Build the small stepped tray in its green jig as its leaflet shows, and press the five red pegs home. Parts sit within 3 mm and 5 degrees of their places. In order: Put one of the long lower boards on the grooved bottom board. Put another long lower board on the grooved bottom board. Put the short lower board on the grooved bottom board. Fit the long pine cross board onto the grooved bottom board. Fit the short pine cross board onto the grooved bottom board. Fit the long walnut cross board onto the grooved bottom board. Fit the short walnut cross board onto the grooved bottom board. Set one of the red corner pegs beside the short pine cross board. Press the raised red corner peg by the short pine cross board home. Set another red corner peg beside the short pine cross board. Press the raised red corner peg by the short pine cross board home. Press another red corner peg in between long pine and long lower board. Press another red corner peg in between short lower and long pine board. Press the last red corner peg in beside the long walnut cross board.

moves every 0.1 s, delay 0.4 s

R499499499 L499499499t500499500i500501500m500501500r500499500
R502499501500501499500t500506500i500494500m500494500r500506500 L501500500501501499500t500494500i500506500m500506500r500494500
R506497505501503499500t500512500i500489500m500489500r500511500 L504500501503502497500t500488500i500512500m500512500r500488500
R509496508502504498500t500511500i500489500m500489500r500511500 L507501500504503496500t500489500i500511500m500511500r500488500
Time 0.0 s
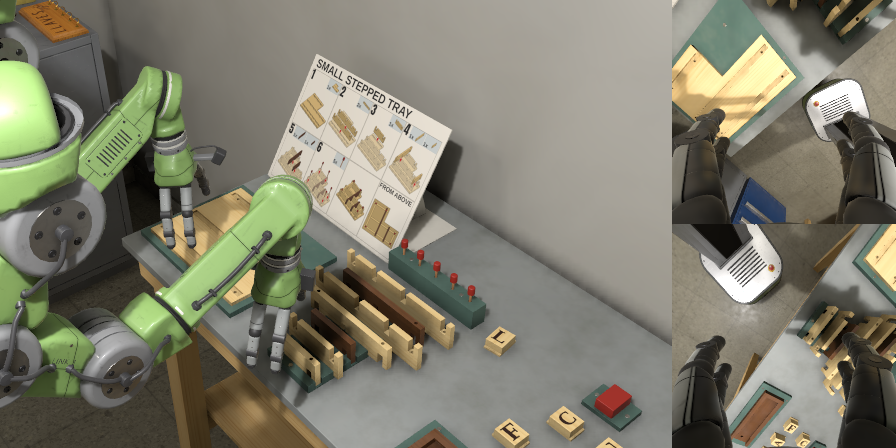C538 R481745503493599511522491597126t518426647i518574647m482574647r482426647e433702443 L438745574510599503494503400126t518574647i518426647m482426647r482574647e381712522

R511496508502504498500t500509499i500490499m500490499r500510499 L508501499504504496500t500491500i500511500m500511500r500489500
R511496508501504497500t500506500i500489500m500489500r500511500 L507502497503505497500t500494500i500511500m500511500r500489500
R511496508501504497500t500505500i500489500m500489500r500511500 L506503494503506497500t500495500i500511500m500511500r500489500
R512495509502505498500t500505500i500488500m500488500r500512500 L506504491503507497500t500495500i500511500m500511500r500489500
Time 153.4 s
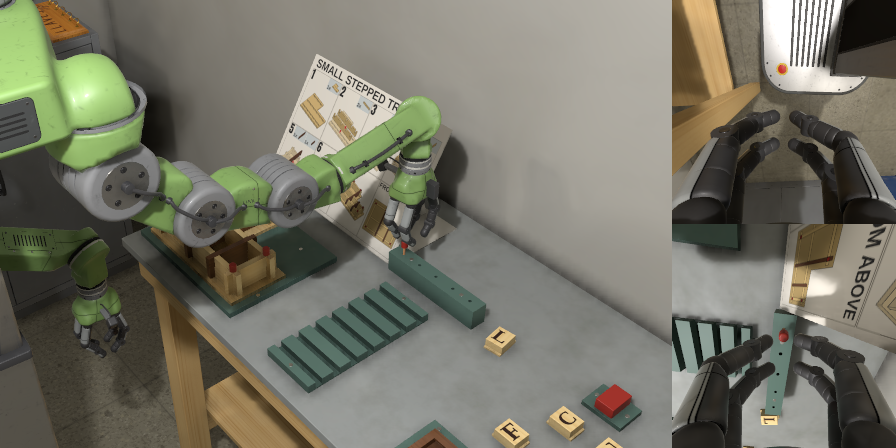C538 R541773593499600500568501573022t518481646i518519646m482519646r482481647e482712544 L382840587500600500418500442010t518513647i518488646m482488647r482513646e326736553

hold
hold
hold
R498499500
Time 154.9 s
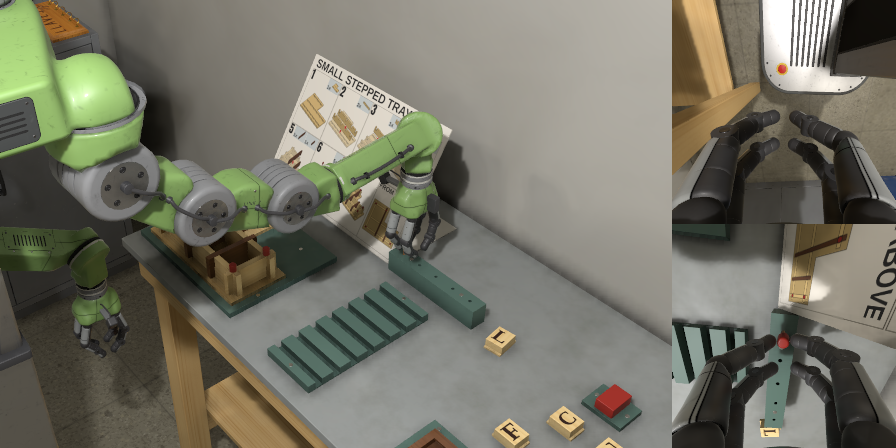C538 R541777593500600500568500573013t518485646i518514647m482514646r482486647e481713544 L382840587500600500418500442010t518513647i518488646m482488647r482513646e326736553

Rm500495500r500505500
Rt500508497i500489496m500491496r500509496
Rt500521490i500471485m500474484r500526483
R499497499t500531482i500458472m500461470r500539469
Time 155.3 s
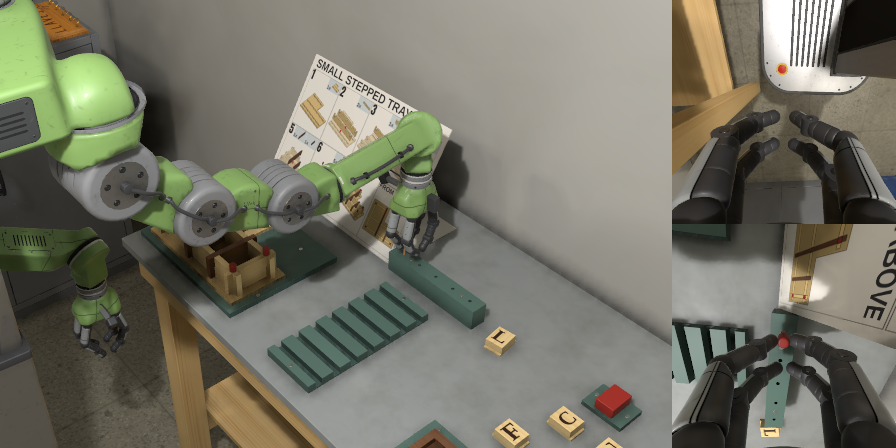C538 R541777593500600500568500573012t518485647i518514647m482508647r482492647e481713544 L382840587500600500418500442010t518513647i518488646m482488647r482513646e326736553

R499488499t500532480i500456468m500459466r500541466
R499476499t500532480i500457468m500460467r500540467
R499464500
R496457502500499500500
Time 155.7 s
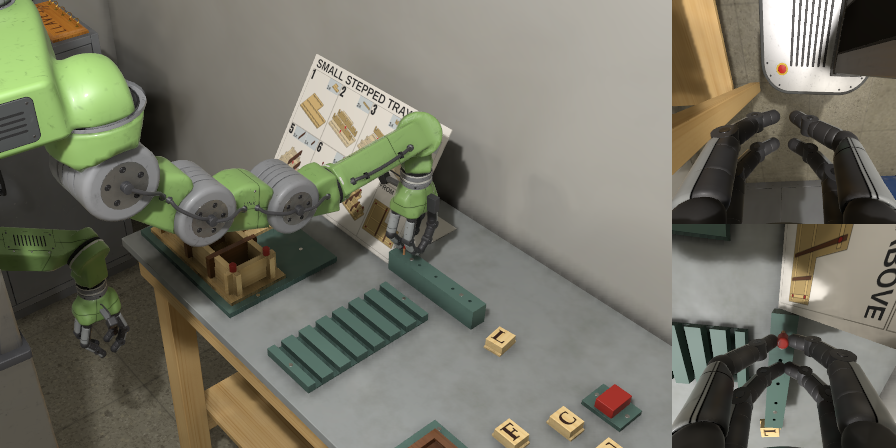C538 R541777593500600500568500573008t518487646i518511646m482505646r482495646e481713544 L382840587500600500418500442010t518513647i518488646m482488647r482513646e326736553

R484457508500496501500
R470464516499492501500
R458478523499489500500e479495510 Le500501500
R451490527499487500500
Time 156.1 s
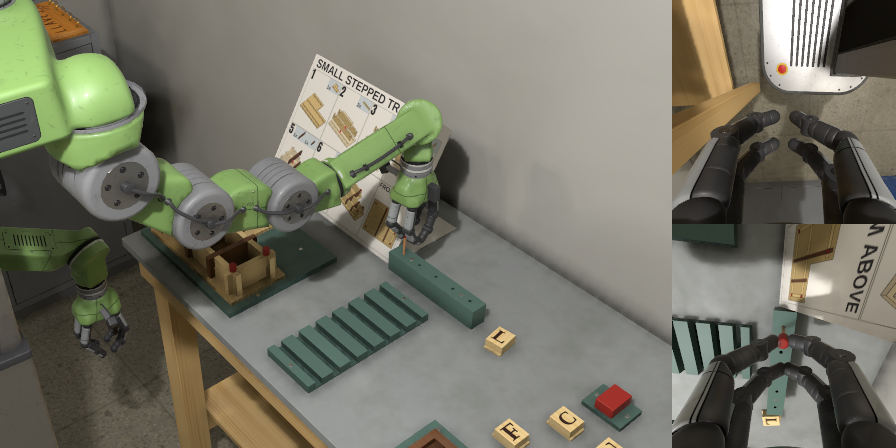C538 R541767594501600500568499573007t518488646i518511646m482505645r482496645e481711544 L382840587500600500418500442010t518513647i518488646m482488647r482513646e326736553

R448498527499486501500
R449499527500486501500
R450500527500487500500
R450500527500487500500
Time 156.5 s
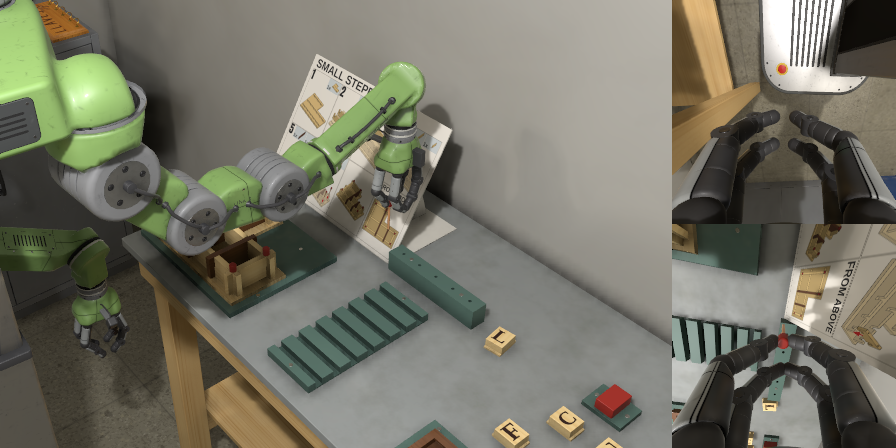C538 R528755601501600500559499581007t518488646i518511646m482505645r482496645e473709548 L382840587500600500418500442010t518513647i518488646m482488647r482513646e326737553

R450499527500486501500
R449499527500486501500
R449499527500487500500
R451500526500487500500
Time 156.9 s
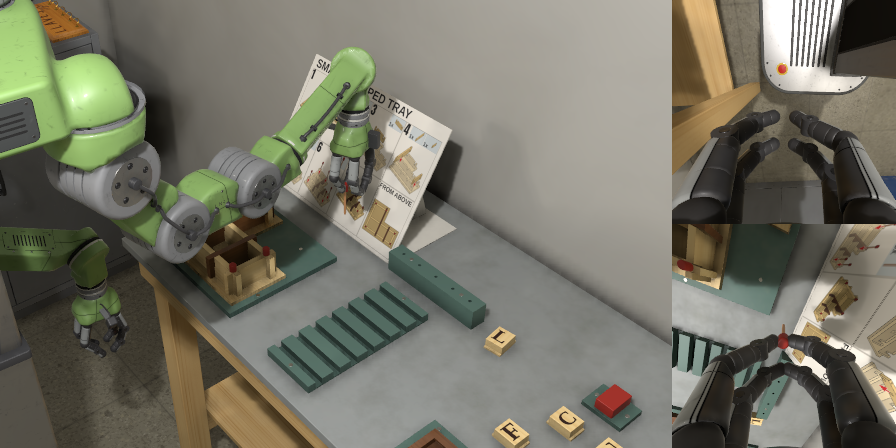C538 R507755612501600500542500591007t518488646i518511646m482505645r482496645e462712552 L382840587500600500418500442010t518513647i518488646m482488647r482513646e326737553

R455502524500488500500
R461505521501489501500
R473509514501492501500
R484513508501495500500
